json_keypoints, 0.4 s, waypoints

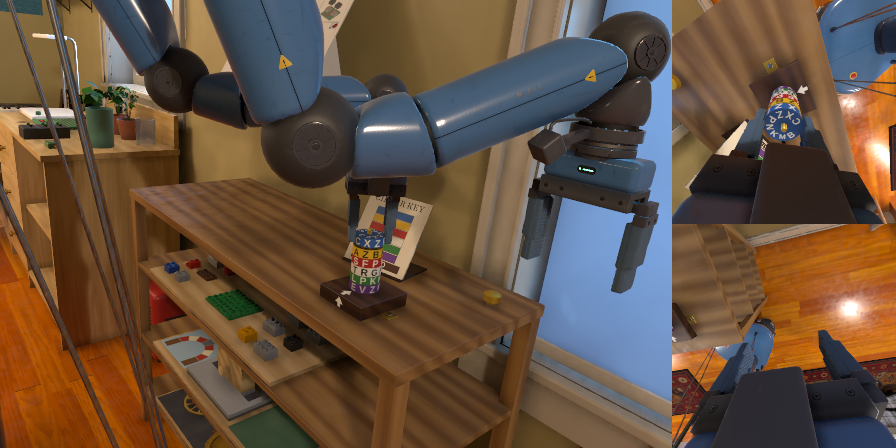R 452 -451 207, 0 0 -100, 0 -100 0, 94. L 471 -103 127, 0 0 -100, -81 58 0, 50. Base. Camera -98 -678 399, 62 72 -31, 77 -63 8
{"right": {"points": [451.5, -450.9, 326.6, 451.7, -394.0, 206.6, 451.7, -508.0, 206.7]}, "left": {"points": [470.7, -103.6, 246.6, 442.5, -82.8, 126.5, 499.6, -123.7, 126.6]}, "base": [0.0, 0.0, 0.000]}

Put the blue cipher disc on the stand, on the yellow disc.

{"right": {"points": [451.4, -450.8, 326.7, 451.6, -393.9, 206.6, 451.6, -507.9, 206.8]}, "left": {"points": [470.9, -103.6, 242.1, 433.7, -76.5, 122.1, 508.7, -130.2, 122.1]}, "base": [0.1, -0.1, 0.000]}
